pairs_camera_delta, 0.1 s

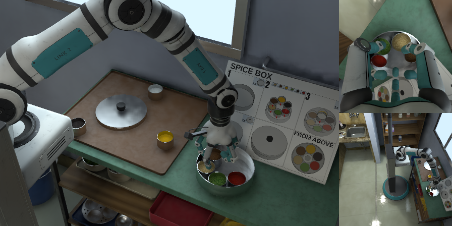R 148 135 1380, 1 76 65, 57 -54 63, 57, tips 0 -47 146, 33 -10 146, 16 22 108, -20 28 146, -26 -8 108. Base. Camera 1101, 0 -76 -65

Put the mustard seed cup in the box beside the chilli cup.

position x=-49 y=-16 z=+16 rotation rx=+0.2 ry=-2.6 rz=-1.6 grip=-1 thumb thumb_x=+0 thumb_y=+0 thumb_z=+0 index index_x=+0 index_y=+0 index_z=+0 middle middle_x=+0 middle_y=+0 middle_z=+0 ring ring_x=+0 ring_y=+0 ring_z=+0 little little_x=+0 little_y=+0 little_z=+0 | base forward=+0 left=+0 turn_left=+0.0
